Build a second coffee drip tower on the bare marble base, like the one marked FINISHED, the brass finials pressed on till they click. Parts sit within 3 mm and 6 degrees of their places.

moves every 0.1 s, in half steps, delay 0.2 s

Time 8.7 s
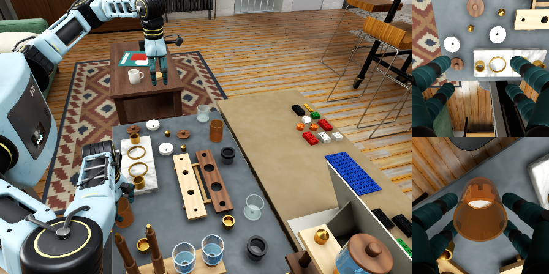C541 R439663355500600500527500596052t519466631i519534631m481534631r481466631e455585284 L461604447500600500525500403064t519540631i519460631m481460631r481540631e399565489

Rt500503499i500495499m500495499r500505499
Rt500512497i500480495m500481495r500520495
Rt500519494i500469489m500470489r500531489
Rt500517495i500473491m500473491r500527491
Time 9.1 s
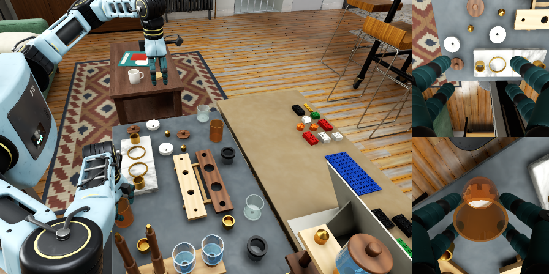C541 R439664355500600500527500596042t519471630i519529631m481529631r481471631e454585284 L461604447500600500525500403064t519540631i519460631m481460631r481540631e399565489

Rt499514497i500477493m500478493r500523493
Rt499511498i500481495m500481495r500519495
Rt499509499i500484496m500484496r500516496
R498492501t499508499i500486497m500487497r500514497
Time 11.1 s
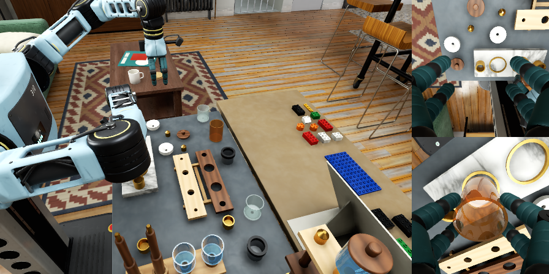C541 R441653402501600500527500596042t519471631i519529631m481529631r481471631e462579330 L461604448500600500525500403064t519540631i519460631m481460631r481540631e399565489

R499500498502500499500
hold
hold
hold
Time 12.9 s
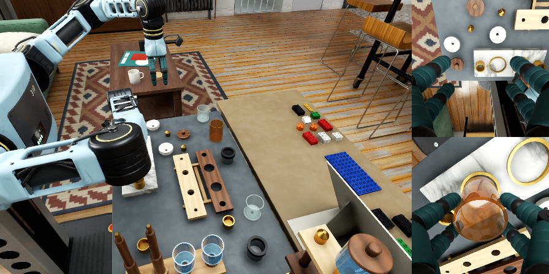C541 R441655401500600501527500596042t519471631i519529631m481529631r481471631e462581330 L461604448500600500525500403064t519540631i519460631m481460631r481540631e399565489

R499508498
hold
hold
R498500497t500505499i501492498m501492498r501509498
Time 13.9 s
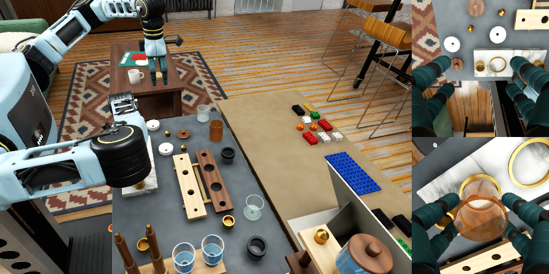C541 R441657401499600501527499596050t519467631i519533631m481533631r481467631e463582330 L461604448500600500525500403064t519540631i519460631m481460631r481540631e399565489

Ri500503500
hold
hold
R499464496 L531508501502500496500
R500430487 L565522506502500493500
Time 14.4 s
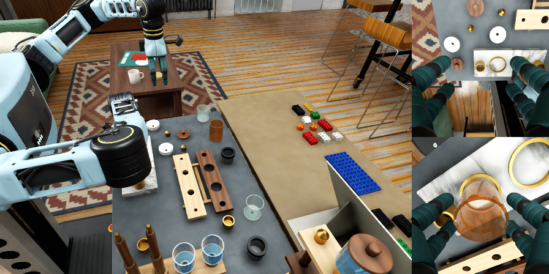C541 R441657401499600501527499596057t519463631i519537631m481537631r481463631e463582330 L461604448500600500525500403064t519540631i519460631m481460631r481540631e399565489

R505418454e498452448 L595542508503500490500
R509430417t500506500i500494500m500494500r500506500e499460413 L606558507501500489500
R513448386t500503500i500495500m500495500r500505500e494470384 L609570507503500488500
R515464372497500500500t500513498i500479496m500479496r500521496 L609576507505500486500
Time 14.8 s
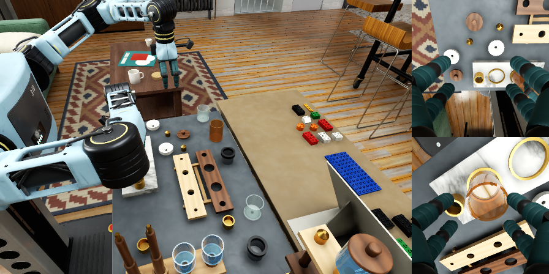C541 R442646395500600501527499596056t519464631i519536631m481536631r481464631e463575322 L475610449504600501525500403064t519540631i519460631m481460631r481540631e406567484

R516478367t500505500i500495500m500495500r500505500 L607582508505500486500
R514492368t500504500i500496500m500496500r500504500 L603588509503500485500
R512508387497500500500t500505500i500492499m500492499r500508499 L597594508503500485500
R509522413t500516496i500476492m500476492r500524492 L593598509503500485500
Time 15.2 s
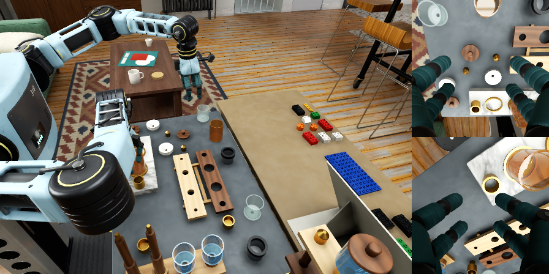C541 R446641370500600502527498596036t519473631i519525630m481525630r481475630e459574298 L497626451510599502525500403064t519540631i519460631m481460631r481540631e417573476

R504520449t500503500i500495500m500496500r500505500 L583606509503500485500
R502512476t500496501i500509502m500509502r500491502 L573610509505500486500
Ri500515504r500485504 L552604508505500486500
L532588503
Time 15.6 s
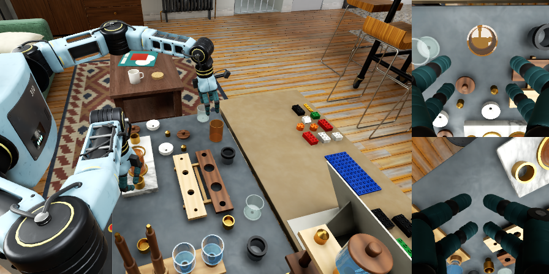C541 R447644362500600501527499596021t519479630i519516629m481516629r481484629e455577286 L510642453516599504525500403064t519540631i519460631m481460631r481540631e426583467

Rt500498501m500504501 L513556500
L504528499
hold
hold
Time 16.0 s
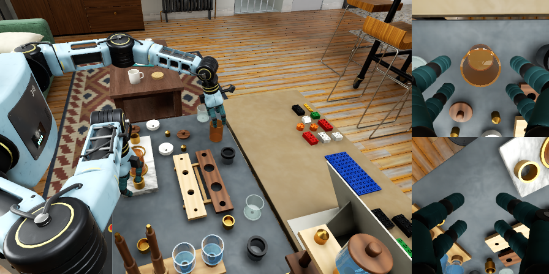C541 R447644361500600500527500596035t519474631i519525631m481526631r481475631e455577286 L514654453520598505525500403064t519540631i519460631m481460631r481540631e428589463

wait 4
R498500501
hold
hold
L497512500
L496526498
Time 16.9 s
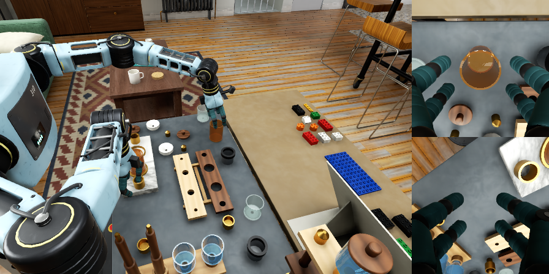C541 R447644361500600500527500596035t519474631i519525631m481526631r481475631e455577286 L515654453520598505525500403064t519540631i519460631m481460631r481540631e428589463

L494538499
L496540501t500495500i500504500m500504500r500496500
L497536500t500492499i500512499m500512499r500488499
L497528500t500496500i500504500m500504500r500496500
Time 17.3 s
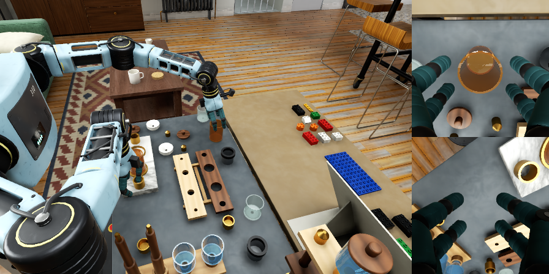C541 R447644361500600500527500596035t519474631i519525631m481526631r481475631e455577286 L514659453520598505525500403064t519540631i519460631m481460631r481540631e428592462

R497498500 L497516500t500490498i500515498m500515498r500485498
Lt500501500i500497500m500497500r500503500
hold
Lt500497500i500505500m500505500r500495500
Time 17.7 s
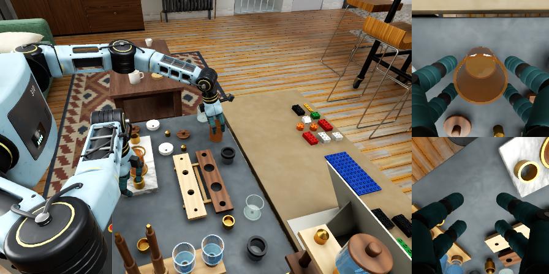C541 R447644361500600500527500596035t519474631i519525631m481526631r481475631e455577286 L514663453520598505525500403046t519531630i519470630m481470630r481530630e429594461

Lt500484497i500523495m500523495r500477495
Lt500473492i500539486m500539486r500461486
Lt500495500i500507499m500507499r500493499
Lt500486497i500522494m500521494r500478494
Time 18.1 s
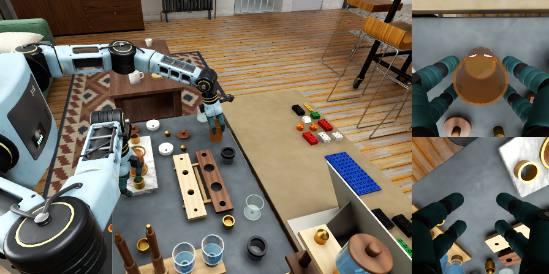C541 R447644361500600500527500596035t519474631i519525631m481526631r481475631e455577286 L514663453520598505525500403043t519530630i519471631m481472630r481529630e429594461

Lt500479494i500532488m500531488r500469488
Lt500481495i500529490m500528490r500472490
Lt499484496i500525492m500524492r500476492
Lt499487497i500522494m500520494r500480494
Lt499488497i500519495m500518495r500482495
Lt500489498i500518496m500517496r500483496
Lt500490498i500517496m500516496r500484496
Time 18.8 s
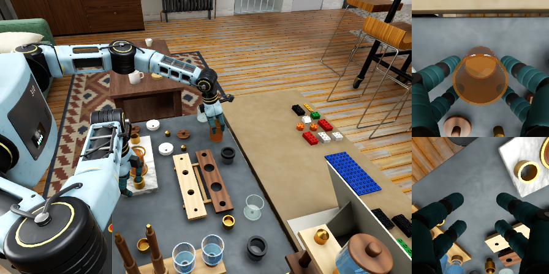C541 R447644361500600500527500596035t519474631i519525631m481526631r481475631e455577286 L514663453520598505525500403043t519529630i519471631m481472631r481528631e429594461

L496494498m500515496r500485496
L484472495500492500500t499491498i500516496
L467446487500482500500e485456537
L439436476500472500500
L412444467500464500500i500517496
L392460462500458500500
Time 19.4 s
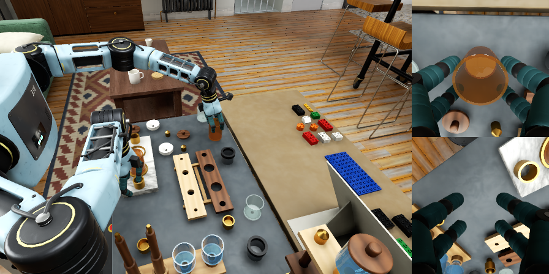C541 R447644362500600500527500596035t519474631i519525631m481526631r481475631e455577286 L511658452520598507531500405043t519529630i519471631m481472631r481528631e426588467

L384470458498456501500
L381478457500456503500
L382482455498456504500
L382486455498454504500e473474524
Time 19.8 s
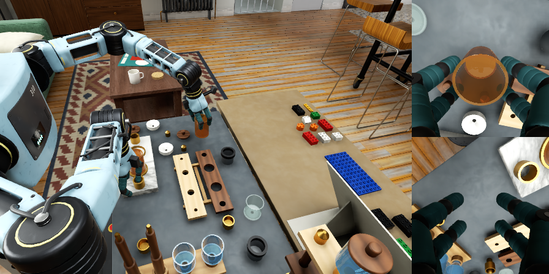C541 R447644362500600500527500596035t519474631i519525631m481526631r481475631e455577286 L491651444519597512556499417043t519530630i519471631m481472631r481529631e418580478

L382488455500454503500
L380492456500454503500
L380494456500456503500
L380498456500456503500
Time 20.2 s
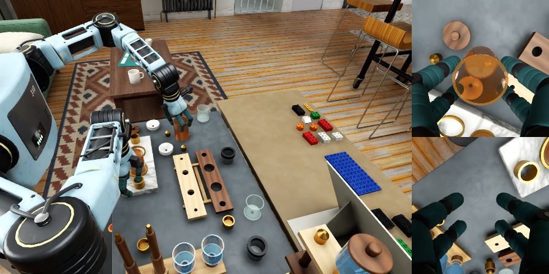C541 R447644362500600500527500596035t519474631i519525631m481526631r481475631e455577286 L474649437515598515574499432043t519530630i519471631m481472631r481529631e413576482

L383500456500456503500
L383506456500456503500e502494496
L386510457500456503500e508498491
L401518463500466503500e511502489
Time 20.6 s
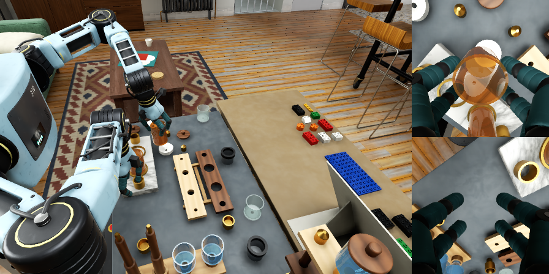C541 R447644362500600500527500596035t519474631i519525631m481526631r481475631e455577286 L451649428510598519590499457043t519530630i519471631m481472631r481529631e411575483

Re500494503 L421522470500476503500e513508490
L451518482e510508493
L475510491e506504495
hold
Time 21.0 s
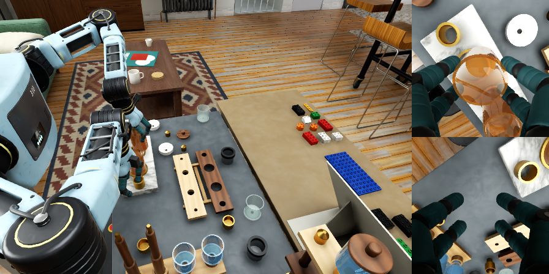C541 R447644362500600500527500596035t519474631i519525631m481526631r481475631e455577286 L436653423506598520596499473043t519530630i519471631m481472631r481529631e413576482

hold
hold
hold
L498502501498500501500
L498506501498500504500
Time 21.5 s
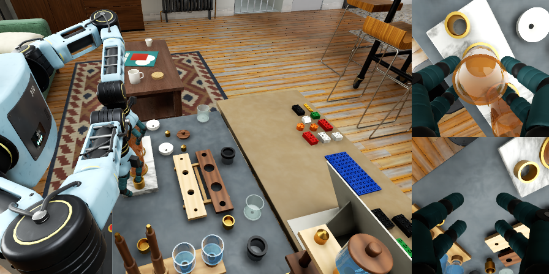C541 R447644362500600500527500596035t519474631i519525631m481526631r481475631e455576286 L436653422505598520596500473043t519530630i519471631m481472631r481529631e413576482

L498510501
L499512498
L499512498t500490498i500518495m500516496r500484496
L497512500
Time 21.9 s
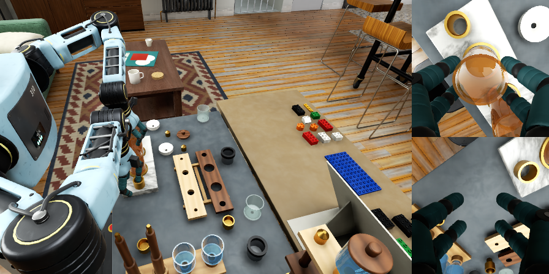C541 R447644362500600500527500596035t519474631i519525631m481526631r481475631e455576286 L436655423504598519596502473043t519530630i519471631m481472631r481529631e413577482

L497512500
L497510500
hold
hold
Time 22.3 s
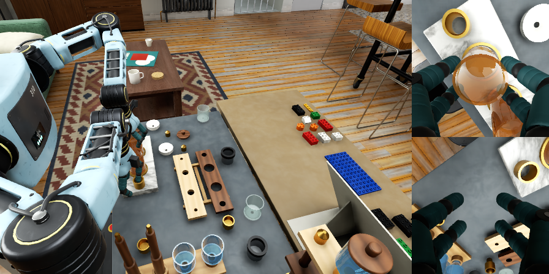C541 R447644362500600500527500596035t519474631i519525631m481526631r481475631e455576286 L435657423504598519596502473043t519529630i519471631m481472631r481529631e414578481

hold
L500502500t500495499i500509498m500508498r500492498
Lt499500500i500501500m500499500r500501500
Lt500502500i500498500m500498500r500502500
Lt500504500i500496500m500496500r500504500
Lt500506500i500494500m500494500r500507500
Lt500506500i500494500m500493500
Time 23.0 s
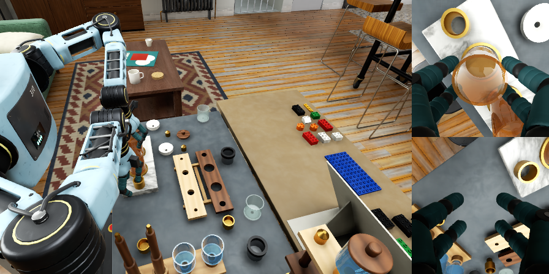C541 R447644361500600500527500596035t519474631i519525631m481526631r481475631e455576287 L436657422504598519596502473048t519532630i519468631m481469631r481531631e414578481

L497498500t500503500i500496500m500496500
Li500499500
hold
hold
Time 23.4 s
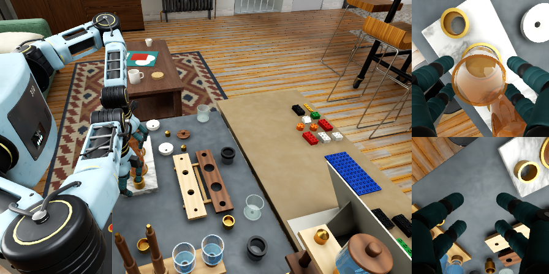C541 R447644361500600500527500596035t519474631i519525631m481526631r481475631e455576286 L436657422504598519596502473057t519537630i519463631m481463631r481536631e414578481

L498466501
L499436508499500498500
L506432541494506499500
L511450577493510500500t500504500i500496500m500496500r500504500
L517474608490514503500
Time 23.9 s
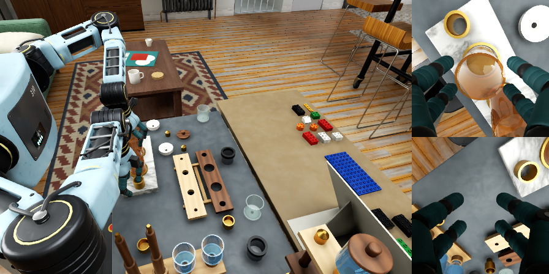C541 R447644361500600500527500596035t519474631i519525631m481526631r481475631e455576286 L436650424504598518596501472057t519537630i519463631m481463631r481537631e410575484

L519492619490514503500i500497500
L520508621491516505500
L520520618491516505500
L519534617491516505500e424528526
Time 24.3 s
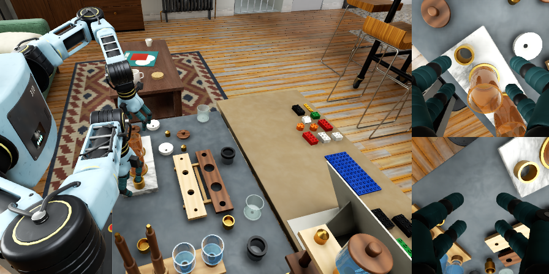C541 R447644362500600500527500596035t519474631i519525631m481526631r481475631e455576286 L439647444504599510593500464064t519540630i519460631m481460631r481540631e390579497

L517548611492514503500e436522519
L516566599492514503500
L512582581492514503500
L508584557492512503500
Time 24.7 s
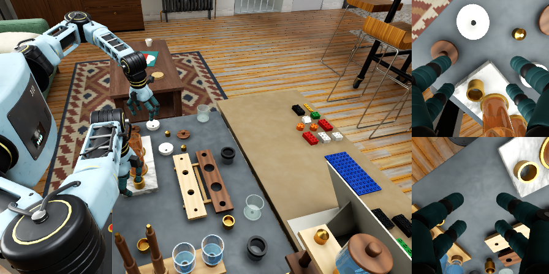C541 R447644362500600500527500596035t519474631i519525631m481526631r481475631e455577286 L442653461502600504590500456064t519540630i519460631m481460631r481540631e378583500

L503576533496510501500
L501550514
hold
hold
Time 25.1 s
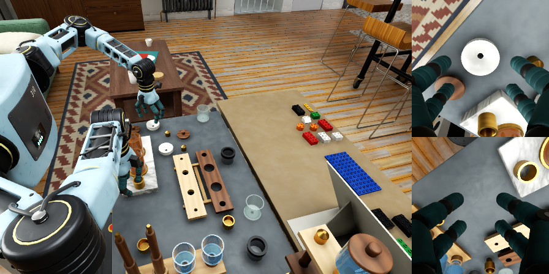C541 R447644362500600500527500596035t519474631i519525631m481526631r481475631e455577286 L444668471500600500586500450064t519540630i519460631m481460631r481540631e378587501

hold
hold
L500510497
L499522496
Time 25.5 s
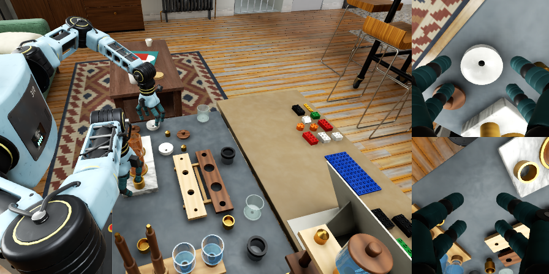C541 R447644362500600500527500596035t519474631i519525631m481526631r481475631e455577286 L444669471501600500586500450064t519540630i519460631m481460631r481540631e378587501

L499530496
L499532498500500500500t500495500i500504500m500504500r500495500
L499528498t500492501i500511500m500511500r500489500
L499522498t500496500i500504500m500504500r500496500
